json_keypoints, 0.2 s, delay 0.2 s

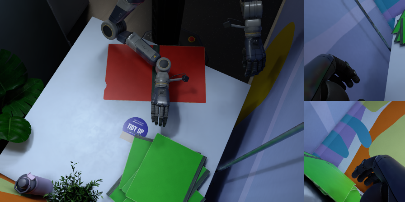R 560 -275 826, 69 -31 -66, 61 -23 75, 60, tips 15 9 124, 21 84 125, 4 84 125, -13 84 122, -28 87 110. L 500 108 955, 36 -9 -93, -90 22 -37, 30, tips 15 -24 124, 21 -70 126, 4 -69 125, -13 -70 121, -27 -72 109. Camera 889 -438 2089, -32 11 -94, 32 95 0
{"right": {"points": [477.3, -237.3, 904.3, 535.3, -265.3, 795.4, 584.6, -283.8, 855.9], "thumb": [14.9, 9.1, 124.1], "index": [20.5, 84.2, 125.2], "middle": [4.2, 84.5, 125.5], "ring": [-12.6, 84.4, 121.7], "little": [-27.5, 87.0, 109.6]}, "left": {"points": [456.3, 119.1, 1066.0, 477.1, 113.3, 945.3, 522.3, 102.4, 964.1], "thumb": [14.9, -24.5, 124.3], "index": [20.9, -69.8, 125.8], "middle": [3.8, -69.5, 125.1], "ring": [-12.7, -69.6, 121.5], "little": [-27.4, -71.7, 109.1]}}

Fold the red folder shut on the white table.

{"right": {"points": [470.4, -220.6, 920.9, 528.8, -247.4, 811.9, 574.6, -273.6, 872.6], "thumb": [14.5, 9.1, 124.5], "index": [20.7, 84.2, 125.8], "middle": [4.2, 84.6, 125.5], "ring": [-12.6, 84.6, 121.7], "little": [-27.4, 87.0, 109.6]}, "left": {"points": [456.1, 119.0, 1066.1, 476.8, 113.5, 945.3, 522.3, 102.4, 964.2], "thumb": [14.7, -24.3, 124.0], "middle": [3.8, -69.6, 125.1], "ring": [-13.0, -69.4, 121.3], "little": [-27.4, -71.8, 109.1]}}
